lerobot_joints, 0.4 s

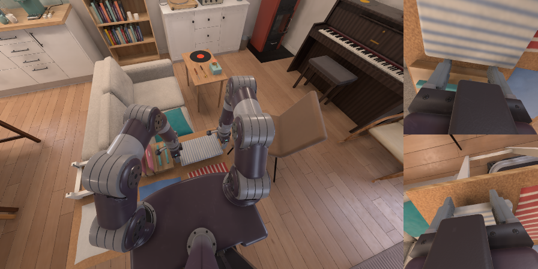R joints 15 41 36 96 -1 7 76, 382 -274 51, -1 0 -100, -100 0 1, 72. L joints -27 41 41 85 -2 14 -61, 381 25 51, -1 1 -100, -100 0 1, 72. Torso joints 759. Base. Camera 8 -22 859, 50 -16 -85, -30 -95 0
{"right_j1.pos": 14.7, "right_j2.pos": 41.4, "right_j3.pos": 36.4, "right_j4.pos": 95.6, "right_j5.pos": -1.3, "right_j6.pos": 6.8, "right_j7.pos": 76.5, "right_grip.pos": 77, "left_j1.pos": -27.2, "left_j2.pos": 40.8, "left_j3.pos": 41.1, "left_j4.pos": 85.0, "left_j5.pos": -1.6, "left_j6.pos": 13.8, "left_j7.pos": -61.0, "left_grip.pos": 76, "t1.pos": 758.7, "forward.pos": 0.0, "left.pos": 0.0, "turn_left.pos": 0.0}

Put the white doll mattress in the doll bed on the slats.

{"right_j1.pos": 14.5, "right_j2.pos": 36.1, "right_j3.pos": 35.3, "right_j4.pos": 99.2, "right_j5.pos": 1.1, "right_j6.pos": 10.0, "right_j7.pos": 74.4, "right_grip.pos": 77, "left_j1.pos": -27.3, "left_j2.pos": 35.6, "left_j3.pos": 40.0, "left_j4.pos": 88.3, "left_j5.pos": -0.3, "left_j6.pos": 16.7, "left_j7.pos": -62.3, "left_grip.pos": 76, "t1.pos": 758.7, "forward.pos": 0.1, "left.pos": -0.1, "turn_left.pos": 0.0}
